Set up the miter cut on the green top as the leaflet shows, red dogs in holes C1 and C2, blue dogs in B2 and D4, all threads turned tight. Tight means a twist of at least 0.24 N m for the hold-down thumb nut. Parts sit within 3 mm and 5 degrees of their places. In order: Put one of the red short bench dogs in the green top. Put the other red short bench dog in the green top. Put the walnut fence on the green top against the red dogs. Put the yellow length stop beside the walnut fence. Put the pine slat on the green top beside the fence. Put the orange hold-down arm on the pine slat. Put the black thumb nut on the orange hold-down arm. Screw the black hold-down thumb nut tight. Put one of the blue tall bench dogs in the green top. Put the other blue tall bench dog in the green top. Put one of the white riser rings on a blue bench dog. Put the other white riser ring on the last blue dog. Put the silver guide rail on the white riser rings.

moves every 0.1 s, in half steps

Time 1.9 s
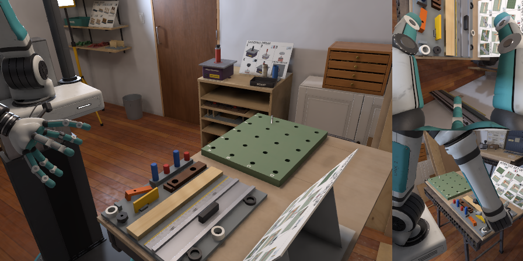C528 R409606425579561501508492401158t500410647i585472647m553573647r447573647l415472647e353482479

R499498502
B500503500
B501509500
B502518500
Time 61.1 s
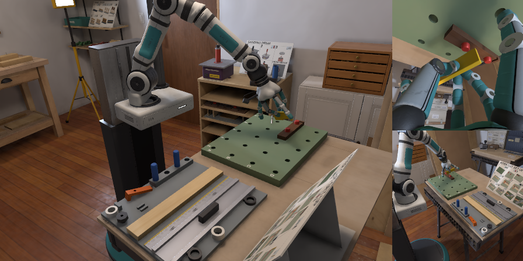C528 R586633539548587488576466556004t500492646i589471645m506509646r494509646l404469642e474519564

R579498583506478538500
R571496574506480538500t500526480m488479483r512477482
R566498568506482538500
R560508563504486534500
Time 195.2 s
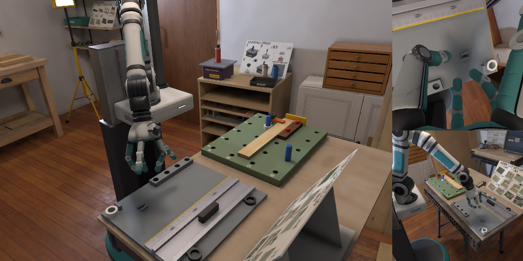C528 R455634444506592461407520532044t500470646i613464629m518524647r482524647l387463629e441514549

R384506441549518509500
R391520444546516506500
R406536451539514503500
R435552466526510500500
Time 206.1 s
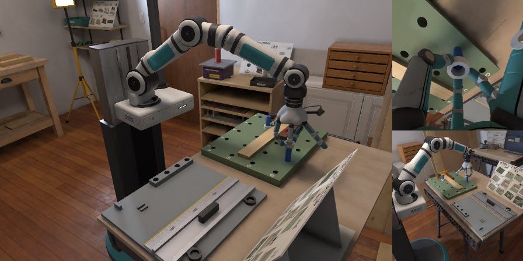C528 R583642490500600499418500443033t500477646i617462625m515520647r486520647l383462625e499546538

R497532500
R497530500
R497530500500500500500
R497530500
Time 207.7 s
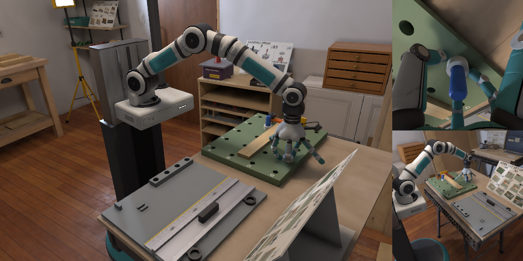C528 R583657490500600499418499443042t500468646i617462625m516522647r484522647l383462625e502551536

Rt500501500m502504500r498503500
Rm500501500
Rt500504501r500499500
Rm499499500r500499500
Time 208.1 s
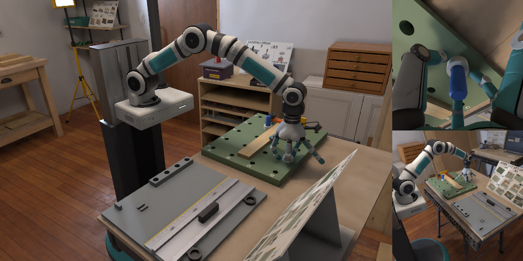C528 R583657490500600499418499443046t500469646i617462625m518526646r482525646l383462625e502551536

Rt500501500m500499500
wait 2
R497482500i496501504l505501505
R497464500t500504498i495502505m497496498r503496498l506502506
R497446500t500501500i496501504m499499500r501499500l504501504
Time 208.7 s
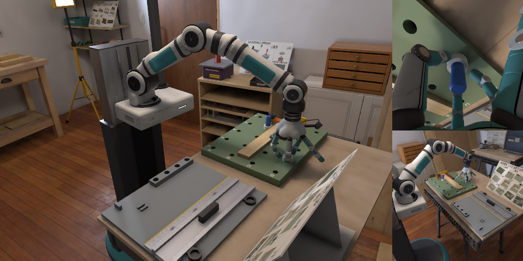C528 R583653490500600499418499443044t500470646i613463629m518524646r482524646l386463628e501550537

R496434499t500504499i498501502m497496499r503496499l503501503
R492416497498506496500t500508497i497501503m496494497r504494497l506502505
R485404490495514491500t500498501i503499497m501501501r499502501l500500499
R466408478489520478500t500496502i503499497l498499498
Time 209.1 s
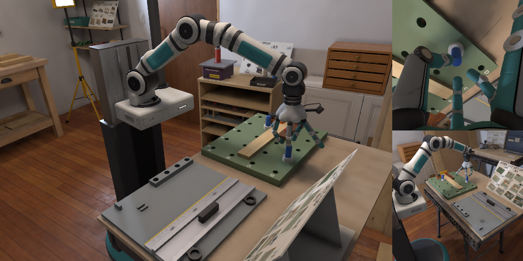C528 R582636489503600497415501447032t500476644i609465633m514520644r486520644l391465633e495541539

R448420466482522468500
R434438455478526460500i503499497r498502501
R426456449476528456500m501501500
R419474441475530454500
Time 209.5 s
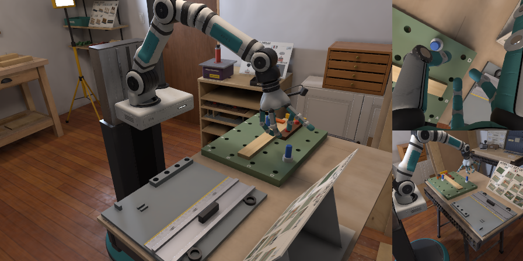C528 R569623479529593479410520462043t500470647i611464631m517524647r483524647l387463628e475524546

R416484438474532456500
R410492433478536460500
R405496427486538466500
R401498422496540476500
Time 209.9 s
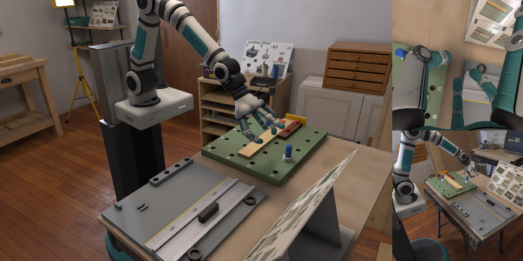C528 R553620466546578458411540479044t500470647i611464631m518524647r482524647l387463629e460517551

R400500420504540485500
R400500420515540494500
R401500419526540503500
R407504421534540512500
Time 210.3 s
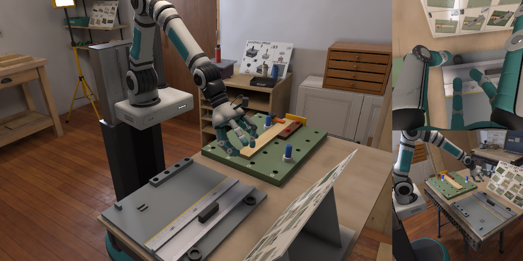C528 R530621446537579451413548513044t500470647i611464631m518524647r482524647l387463629e456517547

R415510427542536518500
R423522433548532523500
R429534436550530524500
R436552442547530522500
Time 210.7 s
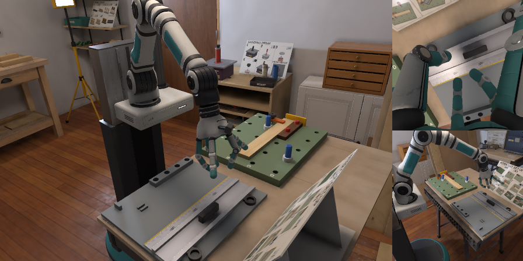C528 R512626432514596476416524548044t500470647i611464631m518524647r482524647l387463629e460525530

R445568451542528518500
R461572469532522515500
R477570484518516509500
R489556494509510505500
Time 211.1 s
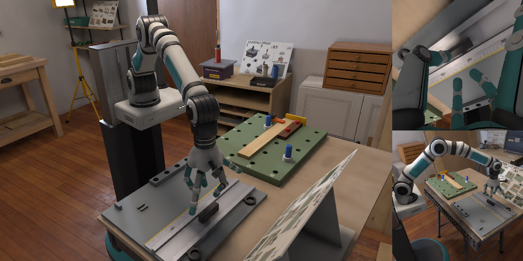C528 R503642424501600499424501565044t500470647i611464631m518524647r482524647l387463629e464541512

R497542500502506501500
R502524501
R500508503500500500500
hold
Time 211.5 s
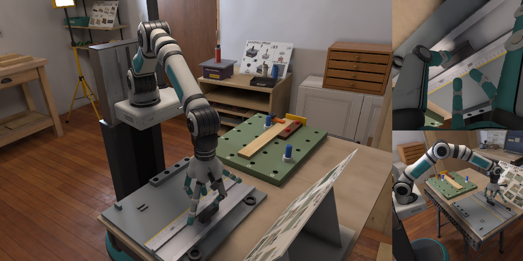C528 R503648424500600500426500567044t500470647i611464631m518524647r482524647l387463629e465544510

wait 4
R500498503
hold
hold
hold
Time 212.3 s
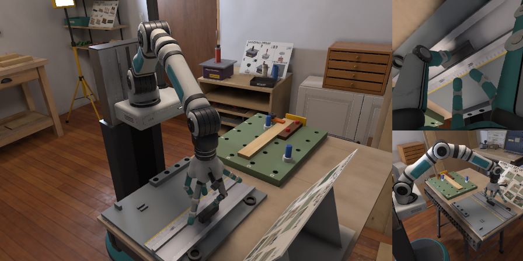C528 R503648424500600500426500567044t500470647i611464631m518524647r482524647l387463629e465544510

R499508502t500502500i501499498m498498500r501498500
R500518503t500505498i501500499m497497498r503496498l501501501
R500524503t500501500i502499498m499499500r501499500l501500500
R499522502498500499500t500504499i502499498m498498499r502497499l501500501
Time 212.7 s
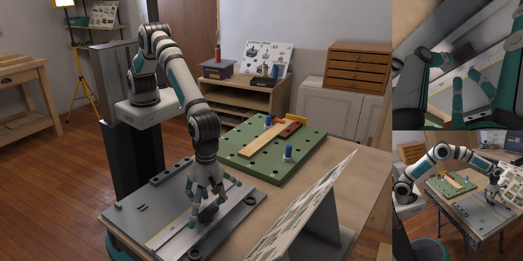C528 R503651424500600500426500567038t500473646i610464632m516522646r484522646l388464630e466545509

R499524502t500509496i499500500m496494497r505494497l505501504
R499524502t500501500i502500498m500500501r501500500l499500500
R499522502t500496501i503499497r499502501
R499518502t500494503i504499496r497504502
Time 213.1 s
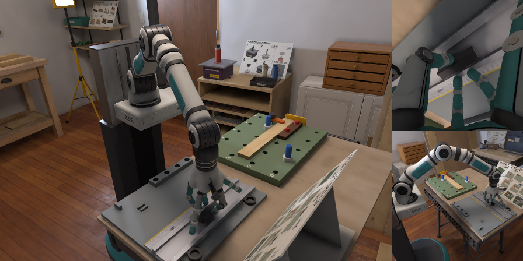C528 R503657424500600500426500567036t500474646i610464632m515521646r485521646l388464630e466547508

R499512502
R499508502i504499496
Ri504499496
Ri504499496
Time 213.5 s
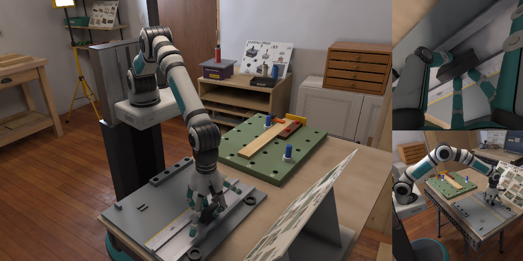C528 R503659424500600500426501567039t500473647i609465633m516522647r484522646l387463629e467548507

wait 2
Rt500504500m498497500r502498500
Rt500505500m497496500r502496500
Rt500505500m497496500
Rt500505500m497495500r503496500
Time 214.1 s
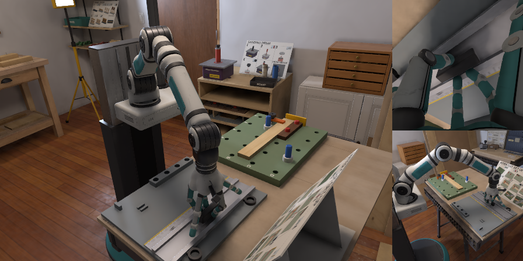C528 R503659424500600500426501567030t500478647i609465633m513519647r486519646l387463629e467548507

Rt500505500m497495500r503496500
Rt500505500m497495500
Rm496495500r503496500
Rt500500499m496495499r503496500
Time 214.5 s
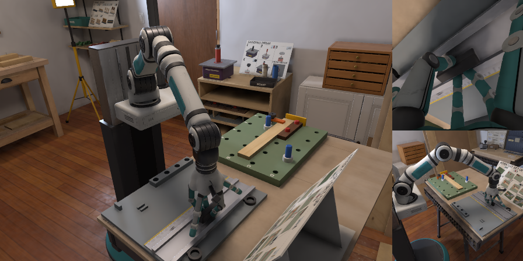C528 R503659424501600500426501567021t500481647i609465633m510514648r489515647l387463629e467548507

Rm499499499r503496500
Rr503496500
Rt500513494i503499497m494491494r505493495l502501502
Rt500523487i500499500m488483488r510486489l505502504
Rt500530480i497501503m484477482r514480482l506502505
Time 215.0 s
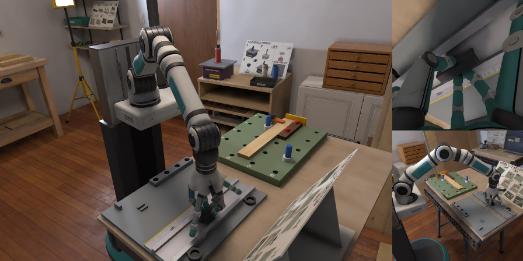C528 R503659424500600500426501567016t500482646i608465633m508513646r492513646l389464631e467548507

Ri495502504m486478483r512480484l506502505
R499494502i494502505l506502505
R499490502i495502504m488478484r510480485l506502505
R499482502i495501504m488477484l506502504
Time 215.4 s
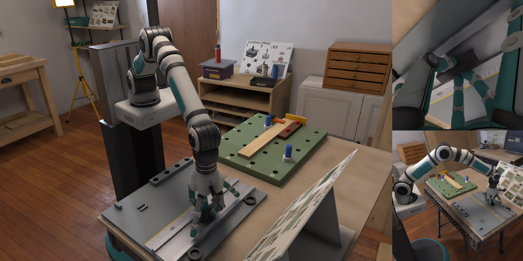C528 R503659424500600500426500567014t500483646i603467638m507513646r493513645l396467637e467548507

R499474502i497501502r509480485l506502504
R499468502l507502504
R499464502i499500500m489477483l507502504
R499470502i498501501r509479485l506502504
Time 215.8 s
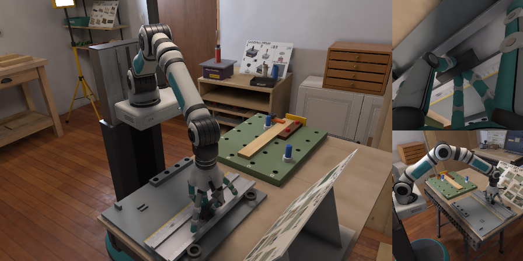C528 R503654424500600500426501567014t500483646i599468640m507512646r493512645l404469642e466546508

Ri496501502m489476483l506502503
R499492502i495502503
Ri495502503m490476483r508479485l502500501
Ri495501502l502500501
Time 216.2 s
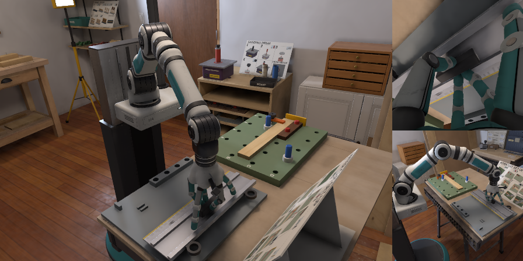C528 R503653424500600500426501567014t500483646i595469643m507512646r493512645l410471645e466545509

R504490511
R513488526500498500500i497501501l501501500
R525482543500494500500i497501501m491476483
R535476559500490500500
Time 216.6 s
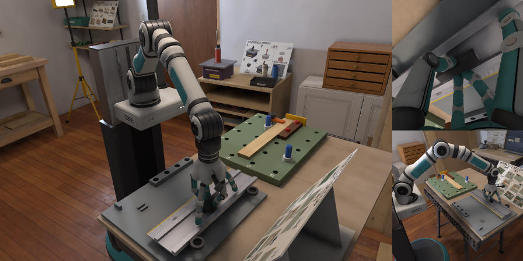C528 R506652429500600500424500565014t500483646i591470644m507512646r493512645l411471645e467542512

R547474576500486500500
R556470590500482500500m491475483r507478485
R562468603500478500500
R563466607500476500500
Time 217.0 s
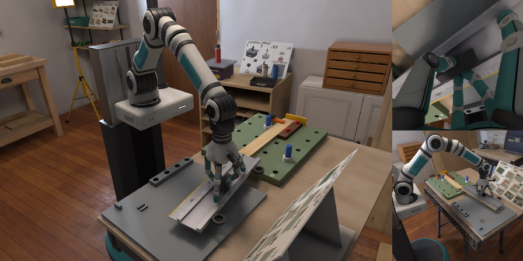C528 R518647448500600499416501555014t500483646i589471645m507512646r493512645l411471645e470534523

R565466608500474500500
R565466608502472501500
R565466608502470501500
R566466606500470500500m493475484r506478486l501500500
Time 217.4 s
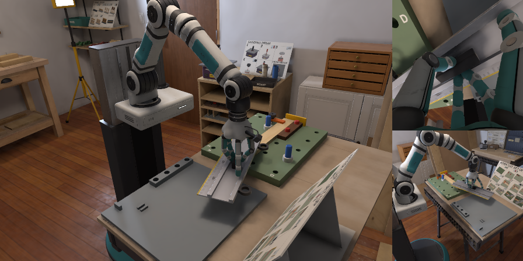C528 R533641472500600499407500536014t500483646i589471645m507512646r493512645l410471645e472527536

R565466608500470500500
R565466608503472500500
R565466608503472500500
R566466606500474500500
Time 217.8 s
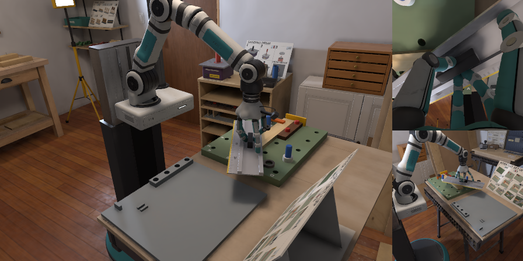C528 R548635495500600499401500515014t500483646i589471645m507512646r493512645l412471645e474523547

R563466604500476500500
R560466599501478498500r505478486
R552478585503482500500
R540498568502488501500
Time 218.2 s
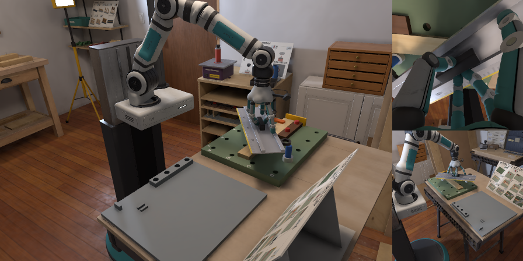C528 R561630517499600498400499498014t500482646i589471645m507512646r493512645l412471645e478523555

R526514544501492498500
R509524520501496498500m494475483r504478486
R499520504
R497506500
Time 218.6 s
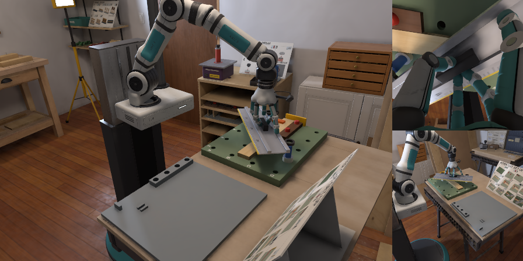C528 R565636523499600499400499494014t500482646i589471645m507512646r492512645l412471645e481525556

hold
R497492500m495475484r504478487
hold
hold
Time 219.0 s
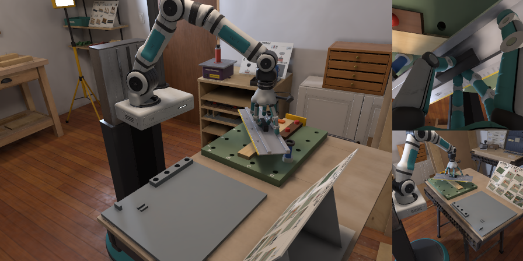C528 R565636523499600499400499495014t500482646i589471645m507512646r492512645l412471645e481525556

hold
R494492498
hold
Rm496474484r503478487
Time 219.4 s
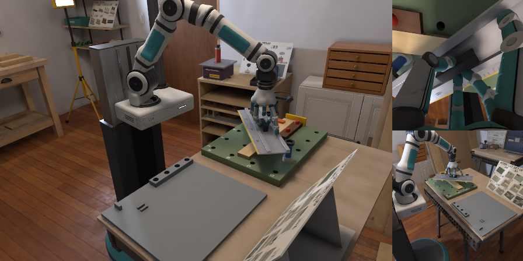C528 R565636523499600499400499495014t500482646i589471645m507512646r492512645l412471645e481524556

hold
hold
R497498500500498500500
R496502499501496498500
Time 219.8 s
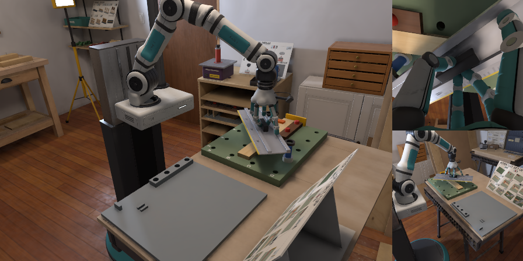C528 R565636523499600499400499494014t500482646i589471645m508512646r492512645l412471645e481525556

R496504499
R496506499m497474485r502478487
R497514500
R497522500
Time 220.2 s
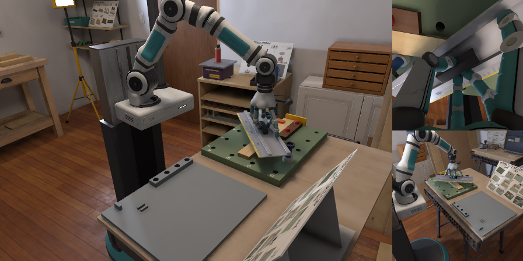C528 R565640522500600499400500493014t500482646i589471645m508512646r492512645l412471645e482525555

R497524500
R497522500
R497524500
R497522500r501478487
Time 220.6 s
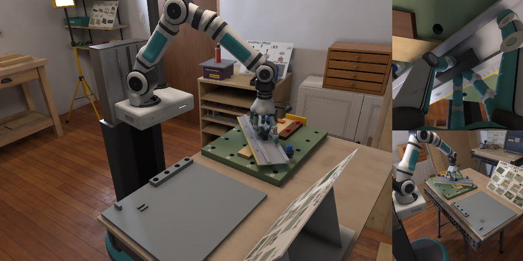C528 R565647523500600500400500493014t500482646i589471645m508512647r492512645l412471645e485527554

R497514500498500499500
R497508500
hold
hold
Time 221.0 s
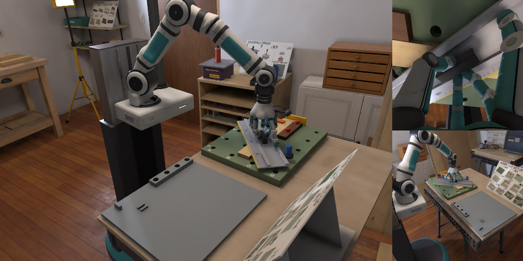C528 R565650523500600499400500493014t500482646i589471645m508512647r492511645l412471645e487528554

hold
R497500500t500523486m495481489r504485491
Rt500508496m499493497r500494498
Rt500499500m501500500r499500500
R497498500m501500500r499500500
Rt500500499m501500500r499500500
R497494500t500500499m501500499r499500499
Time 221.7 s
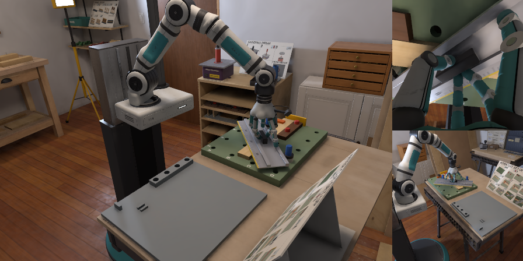C528 R565650523500600499400500493018t500480647i589471645m508513647r492513646l412471645e487528554

R497482500t500498499i503499499m503502499r497503499l497499499
R496468499t500493500i510497495m507507500r494507500l490497495
R491452495498500496500t500489500i516495491m510512499r491511500l487496493
R482442491492500491500t500488500i516495490m509512500r491511501l487496492
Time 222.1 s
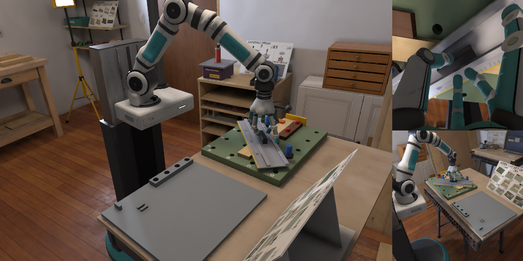C528 R565646522500600499400500493028t500476646i594469642m512517646r488517645l406470643e483526555

R462440475485500483500t500489500i512496491m508510500r492510501l488496492
R440442460481500475500t500490500i509497493m507509501r493509501l490496492
R421444445475500467500i506498495r495507501l492497493
R412446437469500462500l494498495
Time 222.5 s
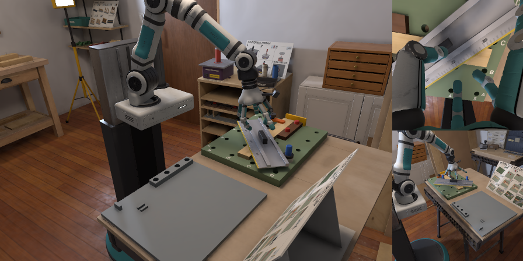C528 R553632513519597484402518491060t500461646i611464631m522530647r478530647l391465632e463516560

R413448439469500462500t500499500
R420454444472500468500m501501500r499501500
R432462451477500474500
R446468459484500482500i501500499
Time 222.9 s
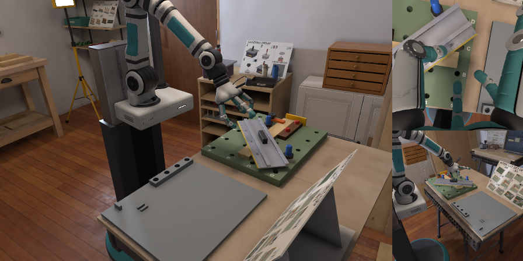C528 R537621501543584466410540485064t500460646i612464630m523532647r476532647l387463629e442511570

R458476469489502488500
R472484478492502494500
R484492488497500498500
R492496494
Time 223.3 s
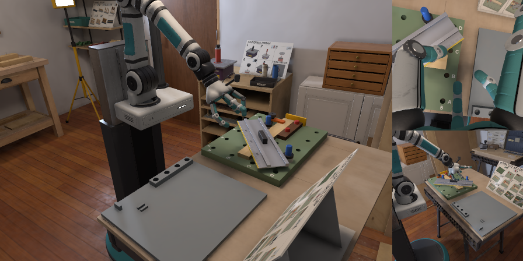C528 R531618496547579461412545483064t500460646i611464631m524532647r476532647l387463629e436511574

hold
hold
hold
hold
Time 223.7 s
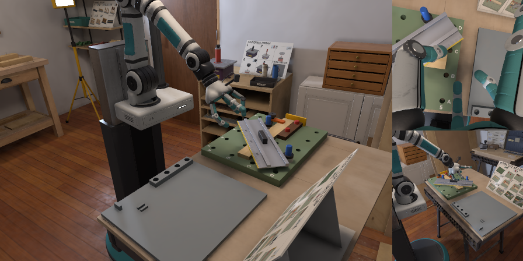C528 R531617495547579461412544483064t500460646i611464631m524532647r476532647l387463629e436511574

hold
hold
hold
hold
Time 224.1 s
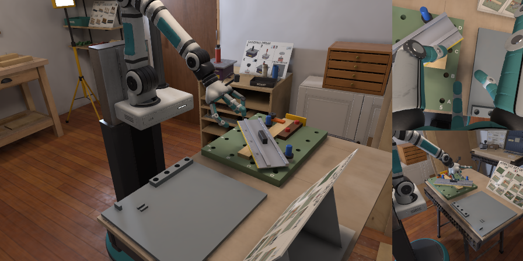C528 R531617495547579461412544483064t500460646i611464631m524532647r476532647l387463629e436511574

done
